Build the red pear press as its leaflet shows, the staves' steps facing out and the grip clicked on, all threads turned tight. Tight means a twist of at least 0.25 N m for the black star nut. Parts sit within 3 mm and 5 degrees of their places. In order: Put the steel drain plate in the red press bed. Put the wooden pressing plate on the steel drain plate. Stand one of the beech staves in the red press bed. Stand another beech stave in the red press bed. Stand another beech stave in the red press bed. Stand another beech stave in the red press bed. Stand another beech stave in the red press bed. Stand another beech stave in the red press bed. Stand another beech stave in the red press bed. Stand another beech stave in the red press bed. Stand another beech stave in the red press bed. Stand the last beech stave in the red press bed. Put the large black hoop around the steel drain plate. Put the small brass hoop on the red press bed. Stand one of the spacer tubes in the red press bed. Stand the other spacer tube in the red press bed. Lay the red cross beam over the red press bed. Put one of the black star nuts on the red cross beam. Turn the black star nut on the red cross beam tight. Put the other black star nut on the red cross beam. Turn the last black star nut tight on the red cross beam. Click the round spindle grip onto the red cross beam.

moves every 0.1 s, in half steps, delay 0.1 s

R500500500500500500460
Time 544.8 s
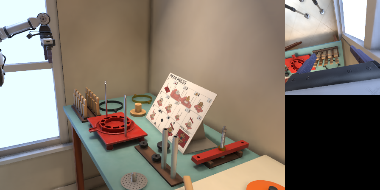C519 R365571590500600499450501587110e285544559

R515498487500500500460e505478496
R539494468500500500460e515454494
R565502444e530456504
R587518425500500500460e545472520
R598530414500500500460
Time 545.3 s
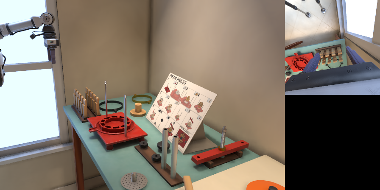C519 R377572579500600500450500587070e291536560

R599532409499500498470e572498540
R598534407
R596536408
R596536406
R593536404
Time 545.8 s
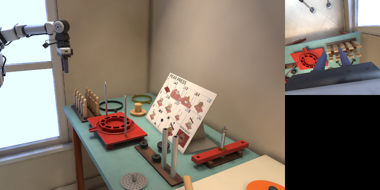C519 R399580557500600500450500587040e308534568

R593536404e615496523
R593536403e628516524
R591538403e635532520
R590538401
R588540400
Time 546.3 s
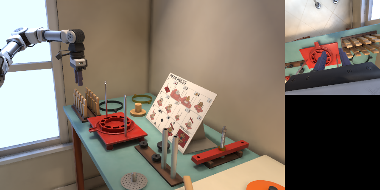C519 R423589532499600499450500587040e340535574

R585538398
R585540398
R585540398
R583540397
R580540396
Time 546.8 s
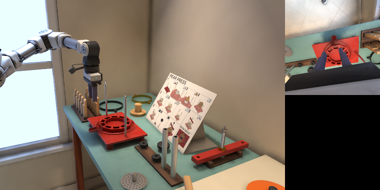C519 R445600505499600500450500587040e374537567

R580542396
R580542396
R578542394
R575542393501500496500
R575544391
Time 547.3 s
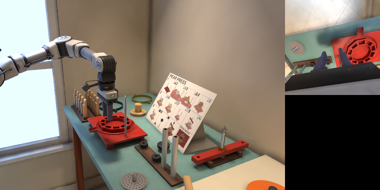C519 R467612474499600500450500587040e408544543

R575544391
R573546392
R570546390
R570546388
R568546389
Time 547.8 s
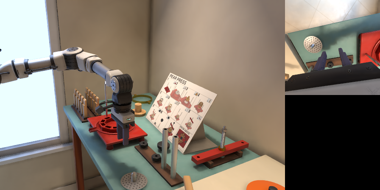C519 R483623448499600500450499587040e422553519

R558550404
R545554427
R529546456
R514528483
R506512498
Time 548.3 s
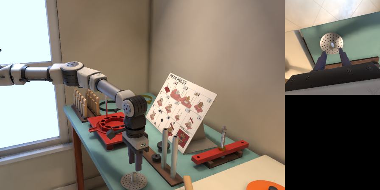C519 R494636428499600501450499587040e429564490

hold
R502502501
hold
hold
hold
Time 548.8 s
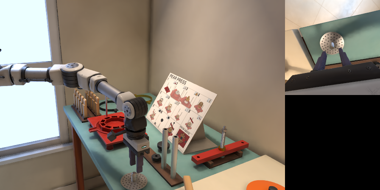C519 R494637429500600501450500587040e429565490

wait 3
R493520496498500501500
R487542491
R488556495
R496552499
R500532500
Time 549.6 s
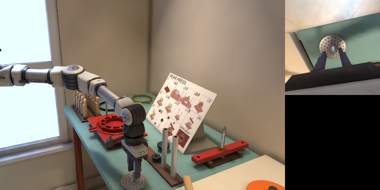C519 R492644427500600500450500587040e429568490

R500512500
hold
R500500500499500498460
hold
R500500500500500500500
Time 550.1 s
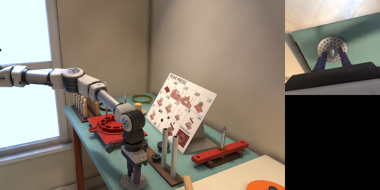C519 R492648427500600500450500587040e429570490

hold
hold
hold
hold
hold
R495470504
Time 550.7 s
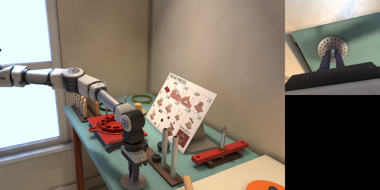C519 R492648428500600500450500587017e429570490

R485440513
R457434539500498500500
R425450565501496502500
R409464589501494502500e470446634
R406468600501494502500
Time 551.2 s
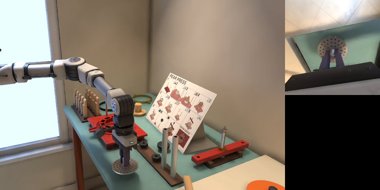C519 R482635437501600500449501586017e427562505

R411472609501494502500
R421472616501494502500
R434476625501494504500
R446478632501494504500
R463482638501494502500
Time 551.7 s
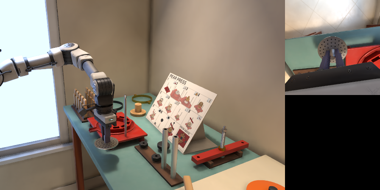C519 R462628467501600500444500583017e413550538

R478484640500494500500
R493490641501494502500
R507494641501494502500
R522498641
R529502635500496500500
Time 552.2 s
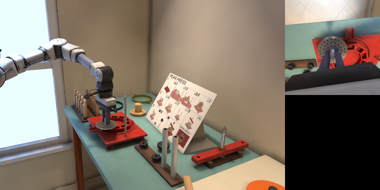C519 R459625503500600499440500580017e392547559

R530516612502496499500
R528528583502496499500
R517526545
R507516519
hold
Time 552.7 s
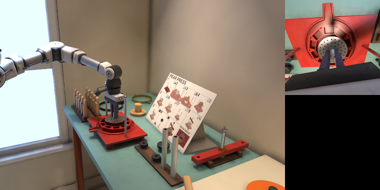C519 R466630525500600500438500578017e386552565

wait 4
R500500500
hold
hold
R502500491
R504500484
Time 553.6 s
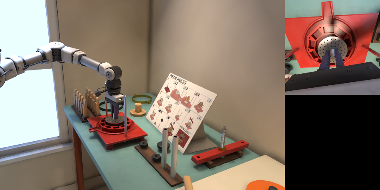C519 R466630525500600500438500578017e386552565

R504506486502500499500
R501514496
R499520498
R500522500
R500524500
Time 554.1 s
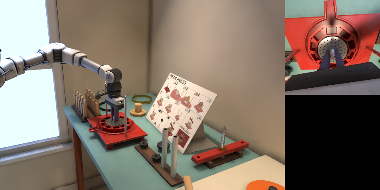C519 R466634523500600501438500578017e387553564

R500524500
R500516500
hold
hold
R498504501500500500517
hold
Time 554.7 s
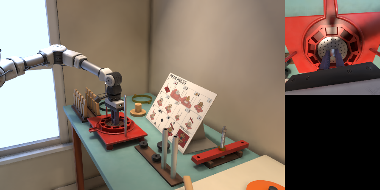C519 R466637523501600500438500578017e388556564

hold
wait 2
R500500500
hold
hold
R501468502500500500532
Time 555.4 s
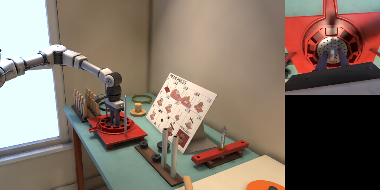C519 R466638523501600500438500578034e388556564

R504438507
R513424532500498500500
R524428562500494500500
R530438591501492502500
R530446610501492502500
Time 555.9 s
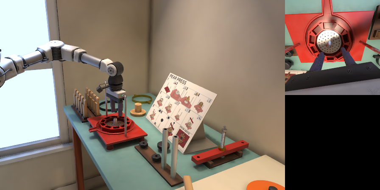C519 R469624530501600500436500577062e386550564

R522456621500492500500
R515464625500490500500
R504484628500490500500
R491506627502490499500
R480530624502490499500
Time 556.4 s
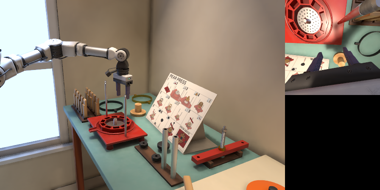C519 R474614561500600499430500572066e384549565

R472544618502490499500
R464552612502490499500
R458550601502492499500
R462540578500494500500
R472528554500496500500
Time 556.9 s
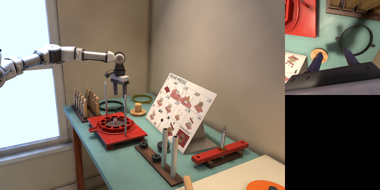C519 R466625591500600500424500566066e378557570

R485516527
hold
R500500500
hold
hold
B504495500
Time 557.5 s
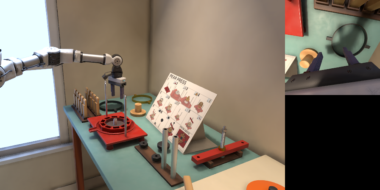C519 R463629598500600500423500564066e376559571

B510487500
B517477500
B523470500
B527465501
B528463501
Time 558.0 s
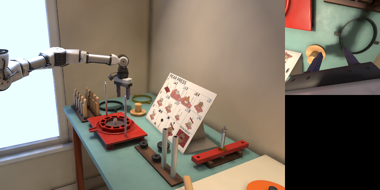C519 R476628592500600500423500564066e390559565

B527465501
B523470500
B518477500
B511485500
hold
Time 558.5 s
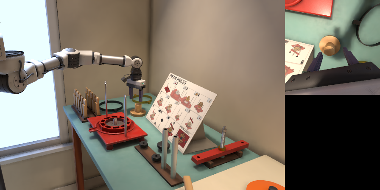C519 R493629586500600500423500564066e405559559

hold
hold
hold
hold
hold
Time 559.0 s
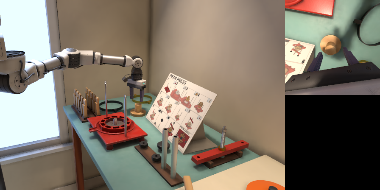C519 R493628585500600500423500564066e407559558

hold
R510514497
R518530497
R515548496
R506554498
R502552499
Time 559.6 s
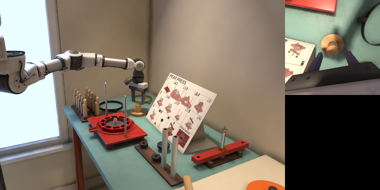C519 R495634585500600500423500564066e410563557

R500546500
R501528502
hold
hold
R500498500500500500460
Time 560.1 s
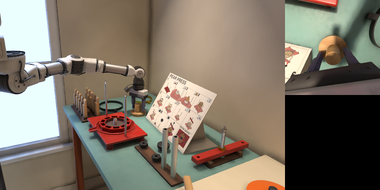C519 R496643585500600500423500564066e411568557

R500500500500500500460
R500500500500500500460
hold
hold
R500500500500500500460
R500500500500500500460
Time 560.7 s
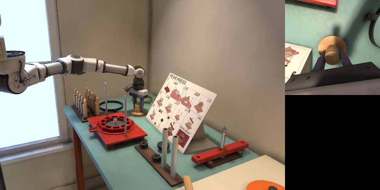C519 R496643585500600500423500564041e411568557

R500500500500500500490
R500500500500500500490
R500500500500500500490
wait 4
R498472494
R493444483
R482422459499498498500
R470422432500496500500
